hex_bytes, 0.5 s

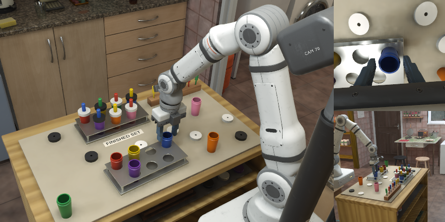R 38 824 943, -3 100 1, 82 2 57, 51. Base. Camera 1815, 3 61 79, 100 -5 0

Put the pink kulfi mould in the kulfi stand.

935A4F6CF7E67FD8007C8800800800
